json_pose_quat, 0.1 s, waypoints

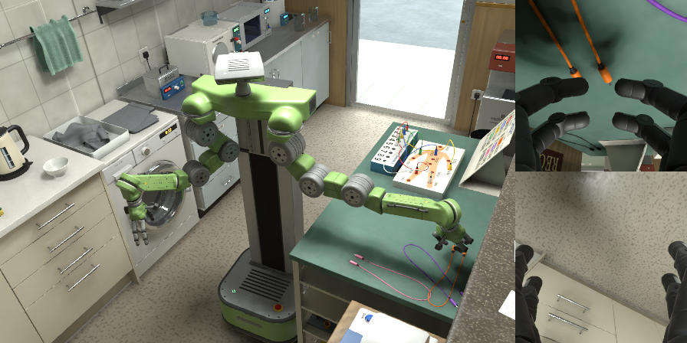R 396 -341 818, -2 3 -100, 87 48 0, 126, tips 18 -74 147, 18 74 147, -18 74 147, -18 -74 147. L 34 835 860, -44 16 -88, -33 -94 0, 22, tips 18 19 131, 18 -19 131, -18 -18 130, -18 19 130. Base. Camera 1405 878 2111, -70 -43 -57, -47 88 -9
{"right": {"position": [0.396, -0.341, 0.818], "rotation": [0.016, -0.508, -0.861, -0.009], "gripper": 0.126, "thumb": [0.018, -0.074, 0.147], "index": [0.018, 0.074, 0.147], "middle": [-0.018, 0.074, 0.147], "ring": [-0.018, -0.074, 0.147]}, "left": {"position": [0.034, 0.835, 0.860], "rotation": [0.040, -0.957, 0.164, 0.238], "gripper": 0.022, "thumb": [0.018, 0.019, 0.131], "index": [0.018, -0.019, 0.131], "middle": [-0.018, -0.018, 0.130], "ring": [-0.018, 0.019, 0.130]}, "base": [0.000, 0.000, 0.000]}

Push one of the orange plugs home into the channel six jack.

{"right": {"rotation": [0.017, -0.502, -0.865, -0.008]}, "left": {"position": [0.021, 0.842, 0.828], "rotation": [0.053, -0.925, 0.145, 0.346]}, "base": [0.000, 0.000, -0.001]}
